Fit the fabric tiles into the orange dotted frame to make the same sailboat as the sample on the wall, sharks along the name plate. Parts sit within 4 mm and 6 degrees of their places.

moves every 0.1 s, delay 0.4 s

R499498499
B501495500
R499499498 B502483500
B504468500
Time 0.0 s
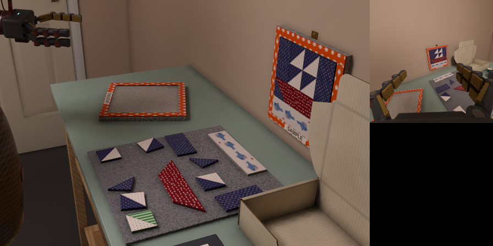C527 R428580541600507499499509400132e353479498

B506454500
B508446500
B508443500
B507446500
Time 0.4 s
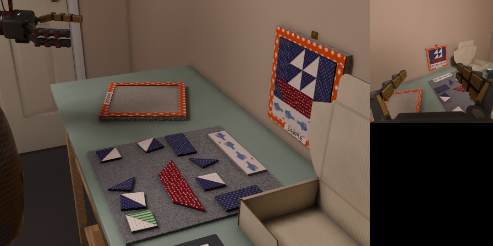C527 R430580538600507499499508400132e354479495

B506455500
B504469500
B502486500
hold
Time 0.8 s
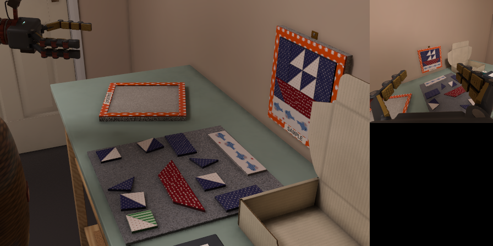C527 R441580516600507499499509400132e364479476

hold
hold
hold
hold
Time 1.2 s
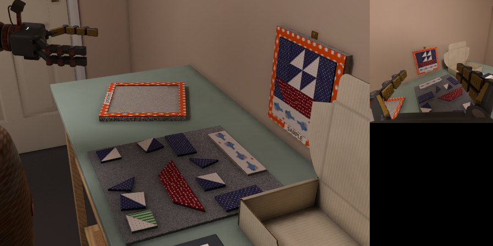C527 R446579506600507500499509400132e370479464

R502498497501501501500
R503499501501503502500
R507499502501506504500
R510499502502508506497
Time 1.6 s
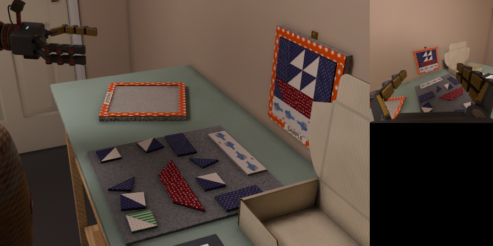C527 R445580508600507499499509400132e370479465

R514498502504511508500
R517498503505512510494
R519499504506513511500
R519499504506513512490
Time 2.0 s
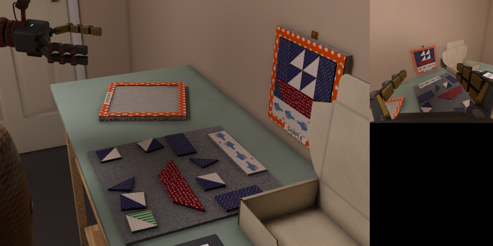C527 R448580508599511494492510401132e370479465

R520499503507512512500
R520499503508511512493
R521500503509511513500
R522499503509510513488
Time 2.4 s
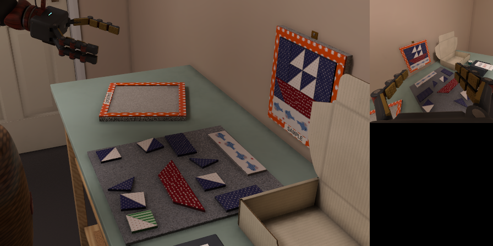C527 R455580510594526477473515405124e372477467

R523500503510509512500
R523500503511508512486
R525500503512507512500
R526500504513507511485
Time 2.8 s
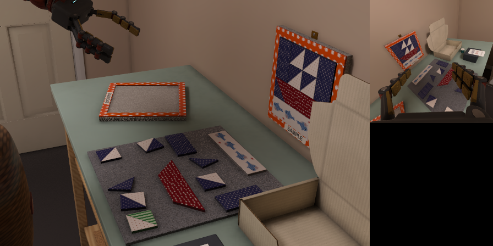C527 R464581512582546466454518413114e375474468

R527501503514506511500
R529501503515505510484
R531501502516504509500
R532502502517503508487
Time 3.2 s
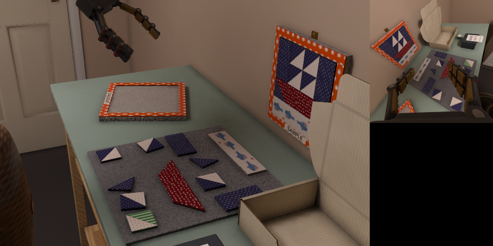C527 R474582515568565466440522423097e379472469

R534503502517503506500
R536503501518503505491
R538505501518502503500
R541506500519502501500
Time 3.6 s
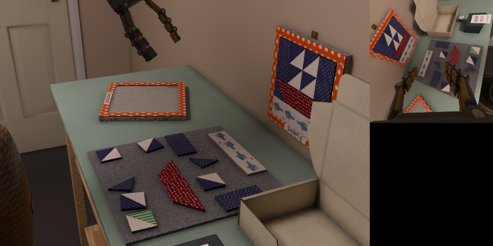C527 R487584517554581477431528434077e384471470

R544509499519502499500
R546512497518502497500
R546518496516503496500
R542522495513503496500
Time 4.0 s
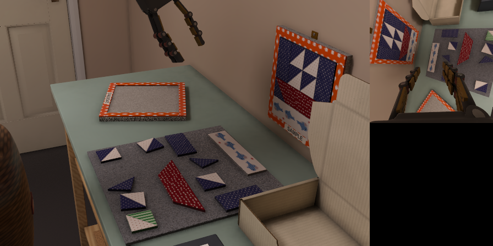C527 R503586518548588497426538445066e392472470

R532525496509503496500
R520525497505502498500
R508520498
R502514498501500500500
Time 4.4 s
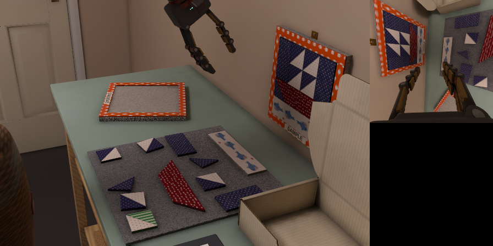C527 R521591518550585515425551458066e405475470

R498508499
hold
hold
hold
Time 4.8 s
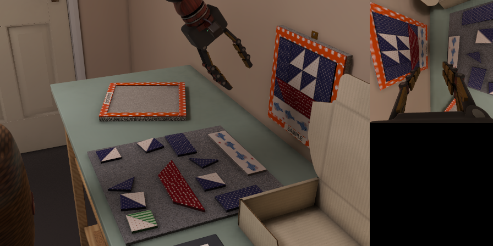C527 R532602517553582521425556465066e416480472

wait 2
R499497498
hold
R499497498
hold
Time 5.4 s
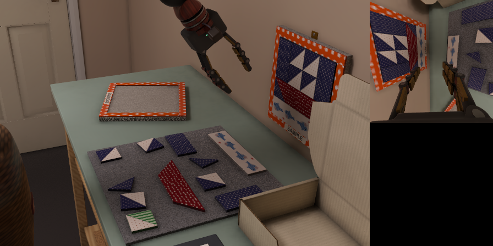C527 R531604517553582521425557466066e417481472

hold
R499500498
R499505498e503510501
R499512499e503518501
R499520499e503525501
R499523499e504527502
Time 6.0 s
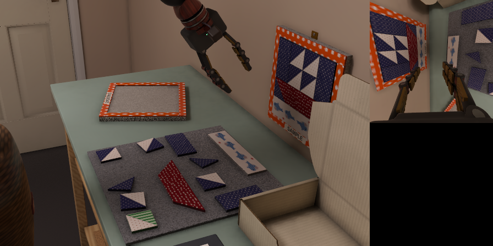C527 R531603517553582521425557466066e416481472

R499528498e506529502
R499526499e506528502
R499524499e505527502
R499521499e504526502
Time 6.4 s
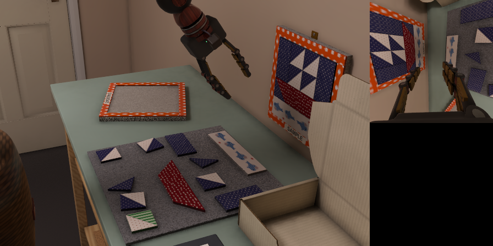C527 R531609517553582521425556466066e416486472

R499521498e504526501
R499521498e504526501
R499521499e504526501
R500520499e503525502
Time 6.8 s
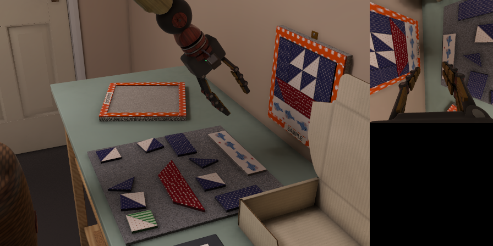C527 R531621517553582521425557466066e417497472

R500516499e502523501
R499510499e501518501
R499503499
hold
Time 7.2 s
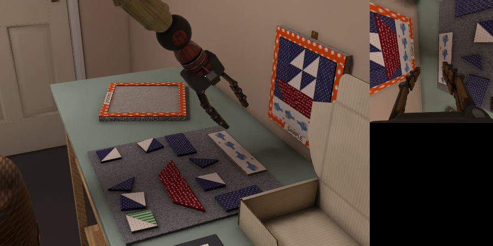C527 R531630517553582521425556466066e417507472

hold
hold
hold
R500499499499500502500
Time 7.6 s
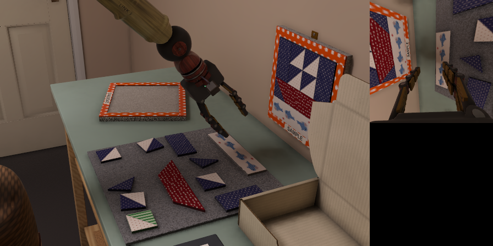C527 R531636517553582521425556466066e416514472

R501499499498500505500
R502499500497500508500
R503500500496501511500
R504500501495501513500
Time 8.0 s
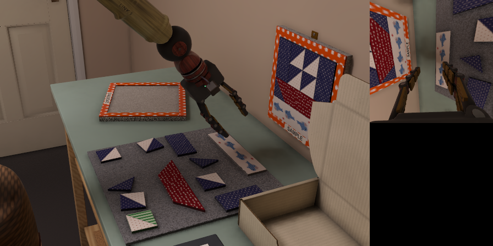C527 R531636517553582521425556466066e416513472

R504500501494500515500
R504500501494500516500
R504500501494500516500
R504501501494500515500
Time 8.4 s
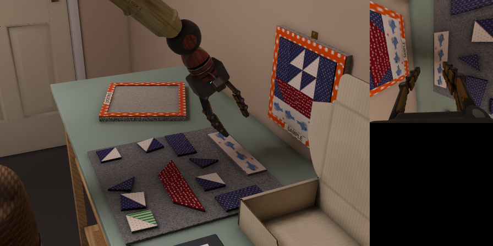C527 R532636517545587518421549464066e420515473

R503501501494500514500
R502502500495500513500
R502502500496500511500
R501504499498500507500
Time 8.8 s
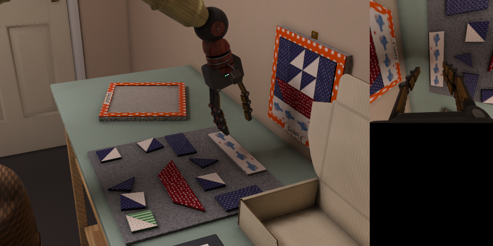C527 R533636518525596510412527461066e430520477

R500505499499500504500
R499504499
hold
hold
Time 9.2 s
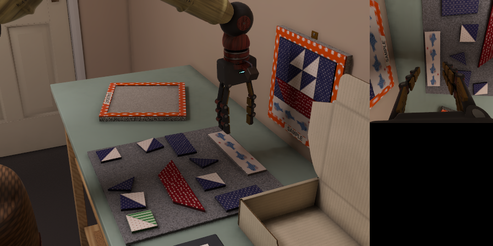C527 R535638519503600501409503459066e441529482

hold
R499506498500501499500
R498515497
R497525497500501500500
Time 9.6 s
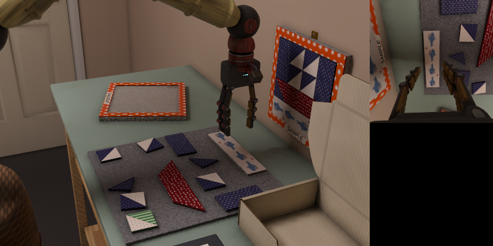C527 R535640520499600500409499459066e443531483

R498528498
R499525498
R499517498
R499511499
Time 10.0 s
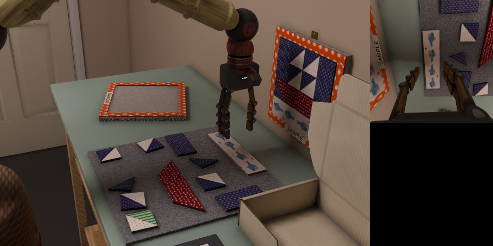C527 R535643519500600500408500460066e444532483

R499508499
R500505499
R500502499
hold
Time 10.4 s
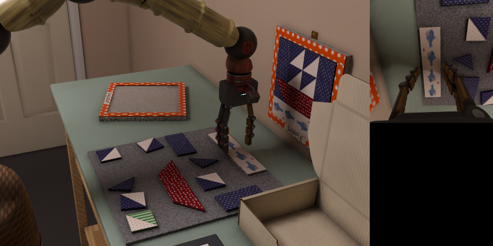C527 R535653519500600500408500460066e446536484

R499498499500500500484
hold
hold
hold
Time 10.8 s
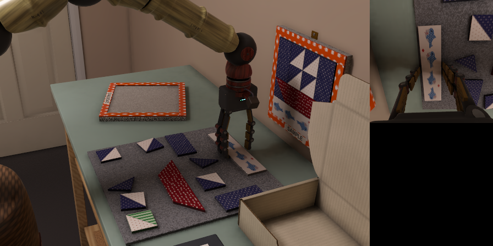C527 R535657519500600500408500460066e447537484

hold
hold
hold
hold
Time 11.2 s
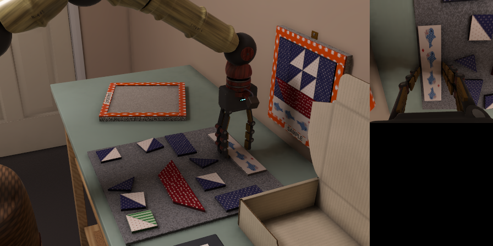C527 R535657519500600500408500460066e447537484

R499497499501500500490
R499493499501500500490
R498486499500500499490
R497476501501500498500
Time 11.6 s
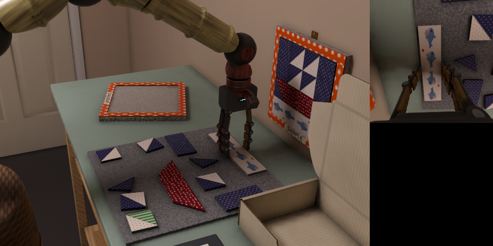C527 R535657519500600500408500460057e447537484

R494468504502501496500
R489461509504502492500
R483458515505502488500
R478461521507502485500
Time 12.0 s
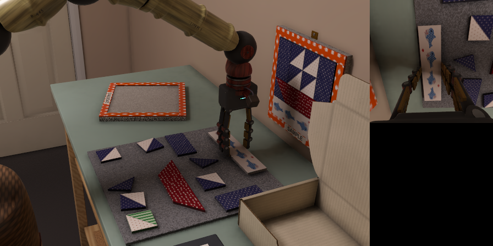C527 R535655519500600500408500460056e446536484

R475468525509502485500
R472475527511503485500
R471479529512503486500
R467482532513503487500
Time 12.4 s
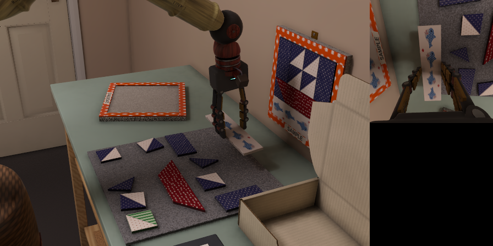C527 R531640523512599505408513463056e434524481

R464485535514503489500
R461488537514502492500
R460491538512502497500
R460494539510502501500
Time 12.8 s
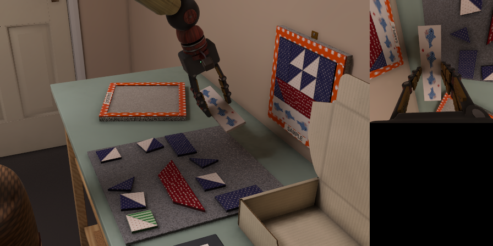C527 R520629535534592518412538471056e415512478

R459496539508502505500
R458498539507502506500
R459498539507501507500
R459499539507501507500
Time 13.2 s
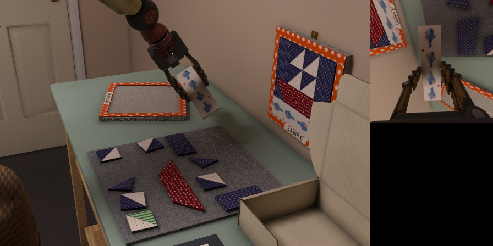C527 R504625550546583532417553483056e401508476

R459500539506502508500
R458503539502502510500
R458505538498502513507
R460507537494502515500
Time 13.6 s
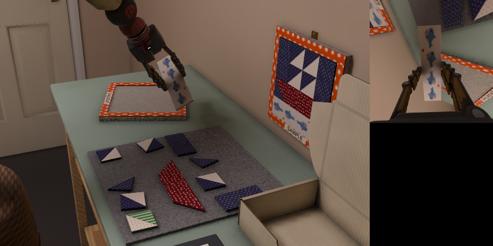C527 R487624566542582539413549491056e395507479

R462508535491503516500
R466510531488503515500
R469512527487503515500
R472516524486502514500
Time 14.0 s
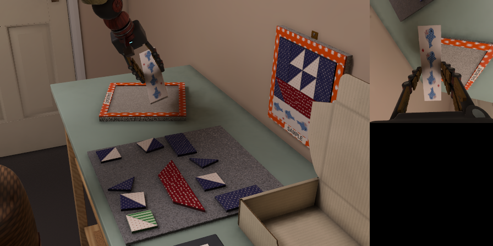C527 R470625582533586540407537496056e393507485

R475519521486502513500
R478523519487502512500
R482526515488502510500
R487527510492501506500
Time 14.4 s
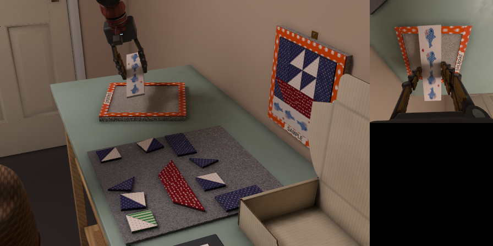C527 R455630596515596524401516496057e397512499

R492524505496501503500
R496515501
R498508499499500501500
hold
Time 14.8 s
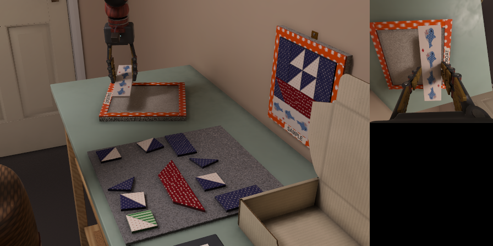C527 R446640604499600504400499498057e402523516

R500500499500500500500
R500498499
hold
hold
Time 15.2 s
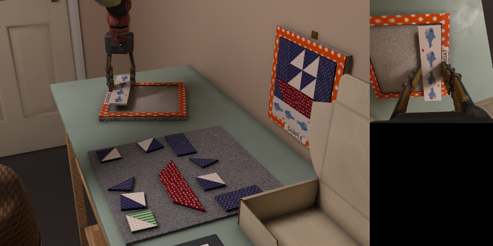C527 R444648606496600500400496499057e404529522

hold
R497499495499501500500
R494500491498501500500
R495500492
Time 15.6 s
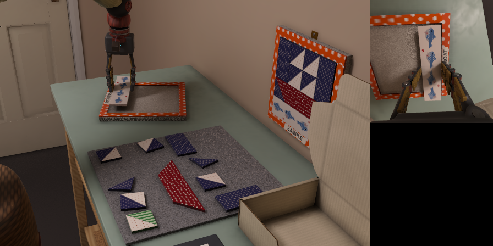C527 R444648606496600500400496499057e404529522

R498498496499500500500
hold
hold
hold
hold
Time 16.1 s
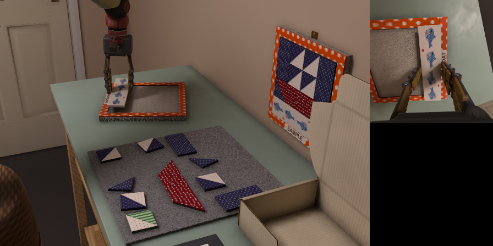C527 R443649604496600498400496500057e403528521

hold
hold
R499497499
hold
hold
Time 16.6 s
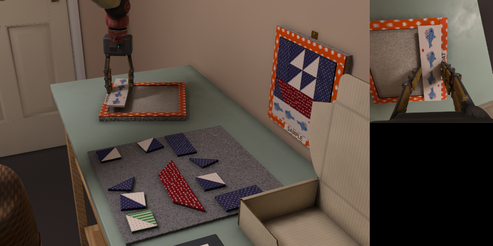C527 R443649604496600497400496500057e403529522

hold
R501505498
R501511498501499501500
R501512498
R500507498
R498503498
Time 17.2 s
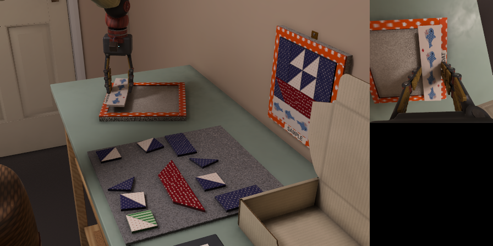C527 R443649604496600497400496500057e403528522

R497501499
R497500499
R498500499500500500510
R499499498500500500506
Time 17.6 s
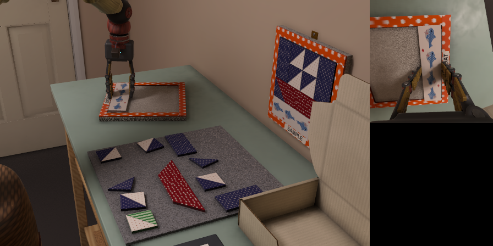C527 R443654603495600498400495499057e405530523

hold
hold
hold
hold
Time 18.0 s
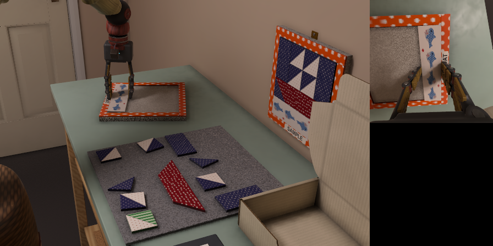C527 R443654604495600498400495499057e404531523

hold
hold
hold
R500492498
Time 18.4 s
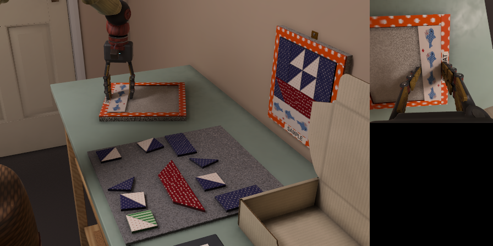C527 R443654603495600498400495499063e404531523

R501486497501501499500
R505480491504502498500
R508477485507504496500
R513476478510505493500
R517478473513506491500
R519483469514507491500
R521486468513508490500
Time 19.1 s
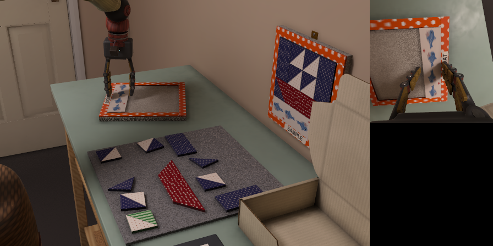C527 R444650602496600500400496500063e404527520

R523488466513509490500
R524489462513509490500
R526490457512510491500
R528491454511511491503
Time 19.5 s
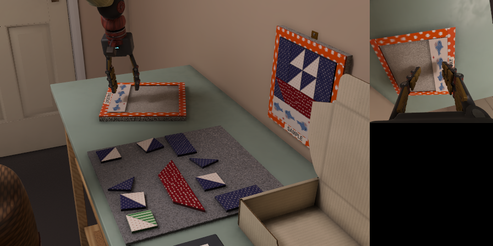C527 R450642592508598518401506509063e399516503

R530492454510511492500
R530494453508511493500
R530495453505511495500
R530497452502511498500
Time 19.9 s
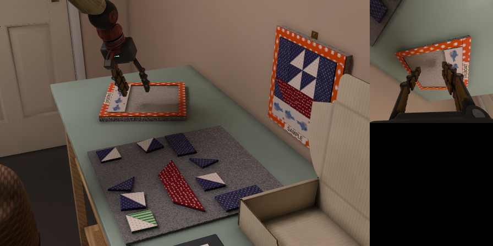C527 R461638577525591533405517525063e394509487

R531497451500511499500
R532498450499512500500
R531498450499512500500
R532498450499512500500
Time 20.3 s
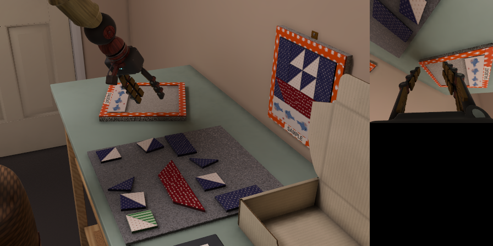C527 R474636558539583539412522542066e391507476

R531498450499511500500
R532499450500511500500
R532499450500512500500
R531500450499512501500
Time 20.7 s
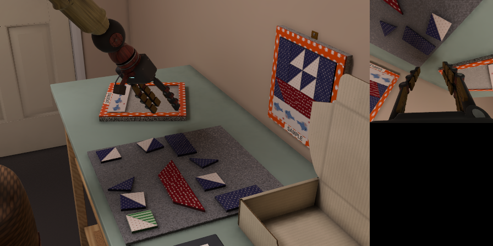C527 R486636539545583533420522556066e392506471

R531500450498511504500
R531501449496511508500
R531501449496512511500
R530504450496512512500
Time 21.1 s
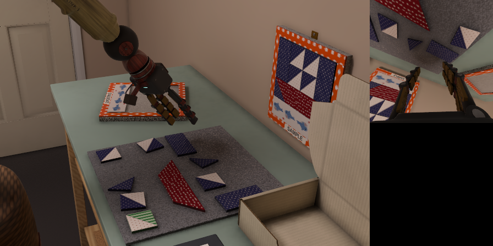C527 R498636522549583526428521566066e395506467

R529504452496512514500
R527505454496511515500
R525506457496510516500
R523509459497510517500
